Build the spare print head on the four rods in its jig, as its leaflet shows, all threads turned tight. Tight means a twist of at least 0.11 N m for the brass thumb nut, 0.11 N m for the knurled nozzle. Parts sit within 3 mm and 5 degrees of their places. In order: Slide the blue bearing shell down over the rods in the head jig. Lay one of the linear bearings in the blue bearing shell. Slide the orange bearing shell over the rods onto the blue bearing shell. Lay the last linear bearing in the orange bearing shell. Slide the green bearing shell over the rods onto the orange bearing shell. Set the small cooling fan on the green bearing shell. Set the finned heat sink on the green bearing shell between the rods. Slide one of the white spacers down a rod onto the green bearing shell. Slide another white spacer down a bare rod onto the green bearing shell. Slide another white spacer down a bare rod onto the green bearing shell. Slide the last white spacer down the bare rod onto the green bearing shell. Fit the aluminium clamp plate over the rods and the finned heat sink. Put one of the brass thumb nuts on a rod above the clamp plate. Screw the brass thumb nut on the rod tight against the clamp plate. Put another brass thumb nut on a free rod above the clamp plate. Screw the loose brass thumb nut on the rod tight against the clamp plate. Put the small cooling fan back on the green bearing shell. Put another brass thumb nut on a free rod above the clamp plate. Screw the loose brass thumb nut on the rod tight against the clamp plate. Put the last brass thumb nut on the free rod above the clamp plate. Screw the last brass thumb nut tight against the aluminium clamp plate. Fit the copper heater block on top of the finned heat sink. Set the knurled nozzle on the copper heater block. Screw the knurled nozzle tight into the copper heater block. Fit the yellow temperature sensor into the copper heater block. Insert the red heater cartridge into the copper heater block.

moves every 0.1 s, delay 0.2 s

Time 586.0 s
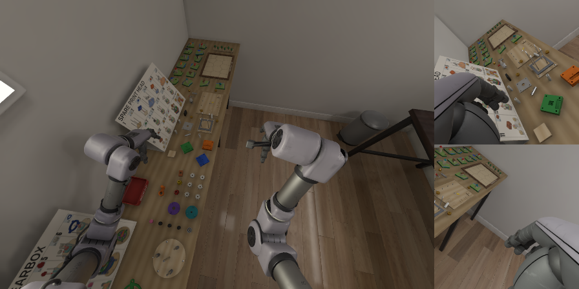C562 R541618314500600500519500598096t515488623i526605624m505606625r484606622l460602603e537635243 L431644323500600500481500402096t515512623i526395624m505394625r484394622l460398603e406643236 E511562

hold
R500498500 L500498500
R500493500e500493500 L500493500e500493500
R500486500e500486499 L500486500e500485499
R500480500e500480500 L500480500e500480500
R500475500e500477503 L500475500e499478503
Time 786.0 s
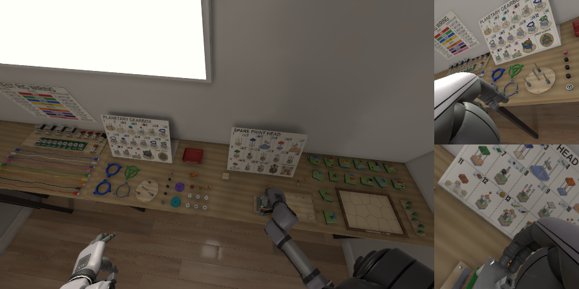C557 R566709301502600502514498599041t514514624i523569625m505572625r488543556l472540551e590639203 L404667246500600500546500411096t515512623i526395624m505394625r484394622l460398603e447643154 E472558

R500500500
hold
hold
hold
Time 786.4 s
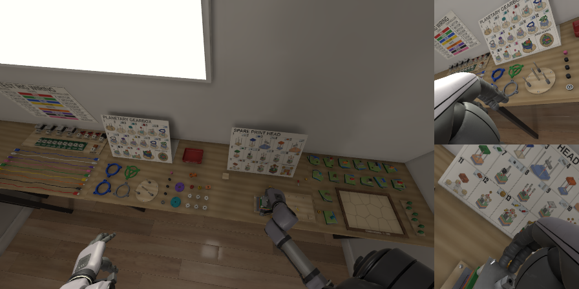C557 R566710301502600502514498599041t514514624i522569625m505572625r488543556l472540551e590639203 L404667246500600500546500411096t515512623i526395624m505394625r484394622l460398603e447643154 E472558

hold
hold
hold
R500495500
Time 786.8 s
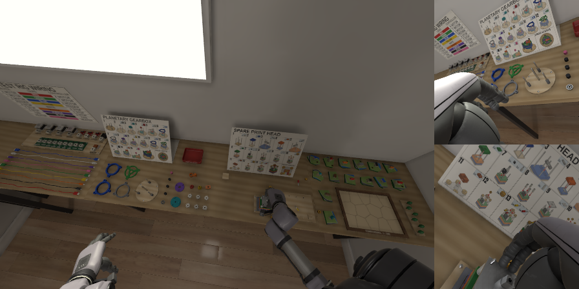C557 R566710301502600502514498599041t514514624i522569625m505572625r488543556l472540551e590639203 L404667246500600500546500411096t515512623i526395624m505394625r484394622l460398603e447643154 E472558

R500489500
R500484500
R501483500
R505486500
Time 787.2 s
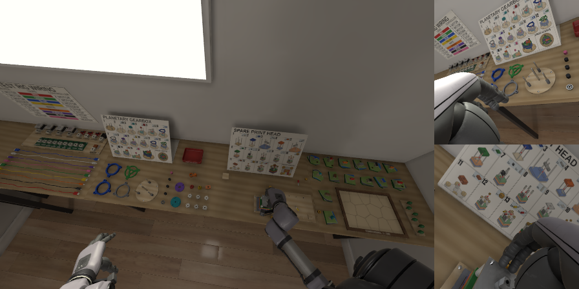C557 R567707301502600502514498599041t514514624i522569625m505572625r488543556l472540551e591638202 L404667246500600500546500411096t515512623i526395624m505394625r484394622l460398603e447643154 E472558

R510490499
R512494499499500500500
R512496499
R510498499
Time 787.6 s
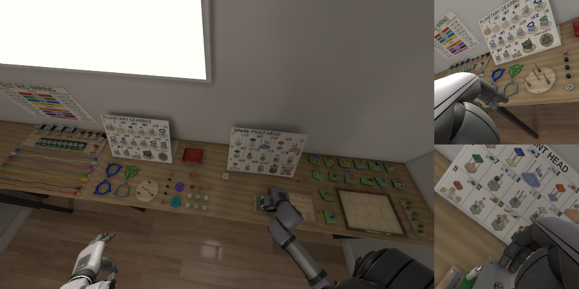C557 R569702301502600502514498599041t514514624i523569625m505572625r488543556l472540551e595636202 L404667246500600500546500411096t515512623i526395624m505394625r484394622l460398603e447643154 E472558

R508499499
R504500500
hold
hold
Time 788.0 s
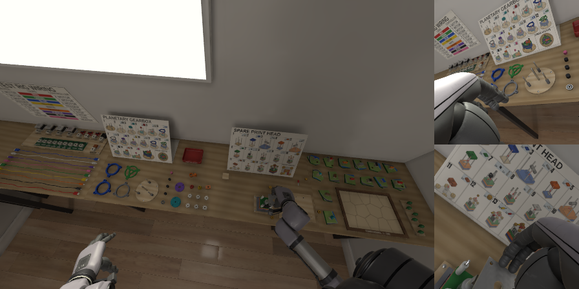C557 R573700300502600501514498599041t514514624i523569625m505572625r488543556l472540551e601633203 L404667246500600500546500411096t515512623i526395624m505394625r484394622l460398603e447643154 E472558

hold
R495500501
R490500501
R485500501501500499500
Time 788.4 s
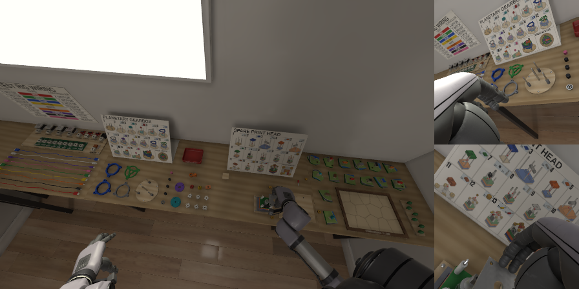C557 R573701301502600501514498599041t514514624i523569625m505572625r488543556l472540551e602633203 L404667246500600500546500411096t515512623i526395624m505394625r484394622l460398603e447643154 E472558

R485501502
R489503501
R495504501
R499503500
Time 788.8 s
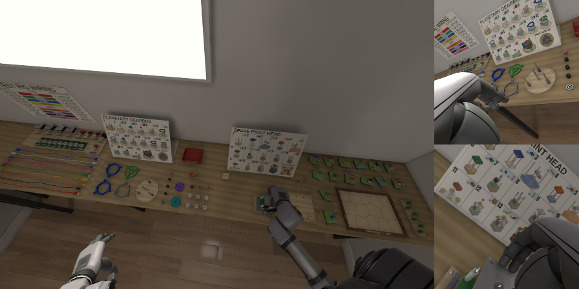C557 R567701301503600502514497599041t514514624i523569625m505572625r488543556l472540551e594637201 L404667246500600500546500411096t515512623i526395624m505394625r484394622l460398603e447643154 E472558

hold
hold
hold
hold
R500501500
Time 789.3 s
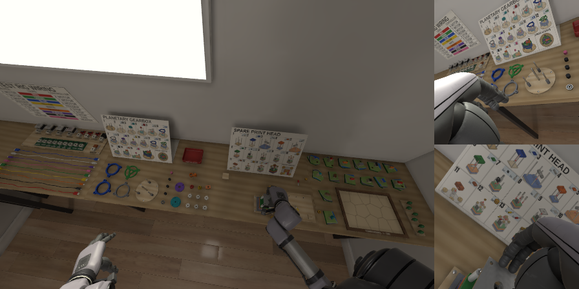C557 R567702301503600502514497599041t514514624i523569625m505572625r488543556l472540551e591638201 L404667246500600500546500411096t515512623i526395624m505394625r484394622l460398603e447643154 E472558

R500503500
R500504500
R500505500
R500505500
R500504500
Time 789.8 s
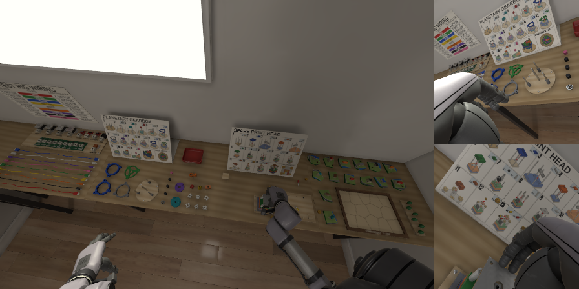C557 R567703301503600502514497599041t514514624i523569625m505572625r488543556l472540551e591638202 L404667246500600500546500411096t515512623i526395624m505394625r484394622l460398603e447643154 E472558

R500504500
R500504500
R500504500
R500505500
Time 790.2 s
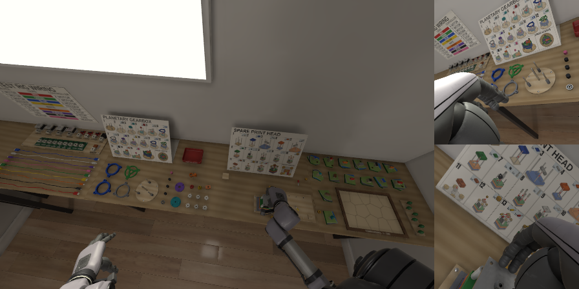C557 R567705301503600502514497599041t514514624i523569625m505572625r488543556l472540551e591638202 L404667246500600500546500411096t515512623i526395624m505394625r484394622l460398603e447643154 E472558

R500500500
hold
hold
hold
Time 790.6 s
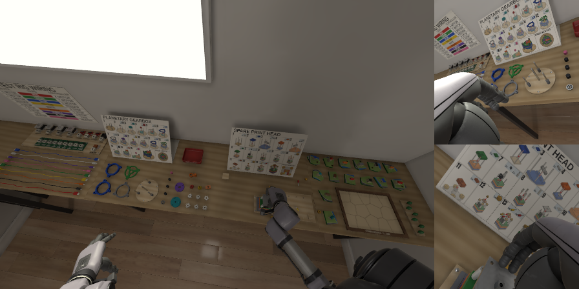C557 R567705301502600502514497599041t514514625i522569625m505571626r488543556l472540551e591638202 L404667246500600500546500411096t515512623i526395624m505394625r484394622l460398603e447643154 E472558

hold
hold
R500495499
R500491499
R502490499
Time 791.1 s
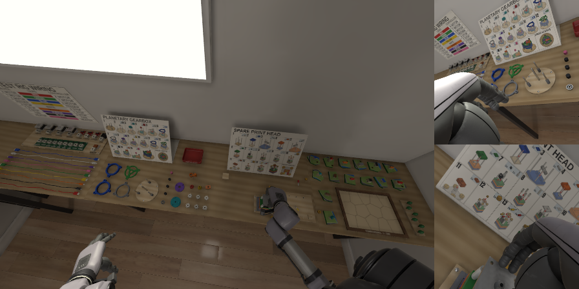C557 R567705301503600502514497599041t514514625i522569625m505571626r488543556l472540551e591638202 L404667246500600500546500411096t515512623i526395624m505394625r484394622l460398603e447643154 E472558

R504490500
R508493499
R511496499500500501500
R512499498
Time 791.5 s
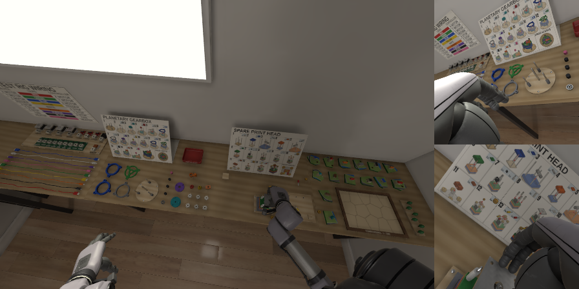C557 R568701301503600502514497599041t514514625i522569625m505571626r488543556l472540551e593637201 L404667246500600500546500411096t515512623i526395624m505394625r484394622l460398603e447643154 E472558

R511499498
R508499499
R506499499
hold
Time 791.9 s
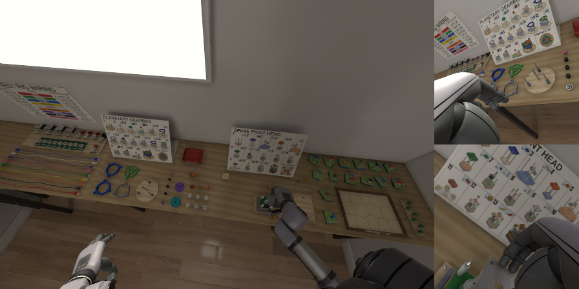C557 R572700300502600502514497599041t514514625i522569625m505571626r488543556l472540551e600634202 L404667246500600500546500411096t515512623i526395624m505394625r484394622l460398603e447643154 E472558

hold
hold
R496500501500500499500
R492500502500500498500
R488501502500500498500
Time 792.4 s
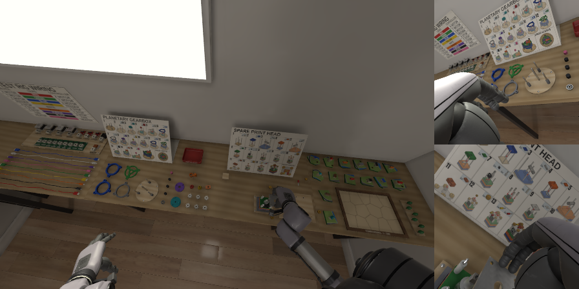C557 R574700300502600502514497599041t514514625i522569625m505571626r488543556l472540551e602633202 L404667246500600500546500411096t515512623i526395624m505394625r484394622l460398603e447643154 E472558

R487501502499500497500
R488501503
R489501503499501498500
R494503501
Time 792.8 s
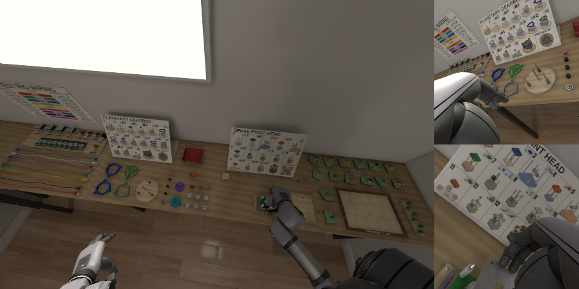C557 R569700301505600502514497599041t514514625i522569625m505571626r488543556l472540551e594637202 L404667246500600500546500411096t515512623i526395624m505394625r484394622l460398603e447643154 E472558

R497504500
hold
hold
R500500500
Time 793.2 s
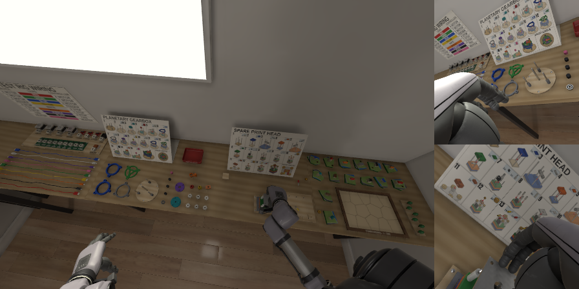C557 R566702302507600501515498599041t514514625i522569625m505571626r488543556l472540551e588639202 L404667246500600500546500411096t515512623i526395624m505394625r484394622l460398603e447643154 E472558

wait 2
R500502500
R500503500
R500504500
R500505500
